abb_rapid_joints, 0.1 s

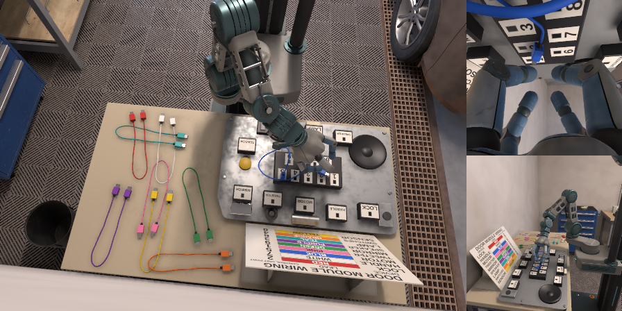R joints 27 -58 5 135 -32 9 -82, 434 265 122, 9 66 -74, -63 61 47, 34, tips 0 -27 158, 27 0 158, 0 27 157, -27 0 157. Torso joints 593. Base. Camera 830 6 1074, -38 -3 -93, -11 99 1
MoveAbsJ [27.2,-58.2,4.5,135.3,-32.1,9.5,-82.3], vmax, fine, tool0;
g_MoveTo 34.4;
Set_thumb [0.0,-26.6,157.5];
Set_index [26.9,0.0,157.7];
Set_middle [0.0,26.9,157.2];
Set_ring [-26.9,0.0,157.1];
Set_torso [593.3];
Set_base [0.0,0.0,0.0];

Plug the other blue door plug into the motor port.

MoveAbsJ [27.1,-58.5,4.3,136.0,-31.4,8.4,-81.9], vmax, fine, tool0;
g_MoveTo 34.5;
Set_thumb [0.0,-26.8,157.6];
Set_index [27.5,0.0,157.9];
Set_middle [0.0,27.2,157.2];
Set_ring [-27.3,0.0,157.1];
Set_base [0.1,0.0,0.0];
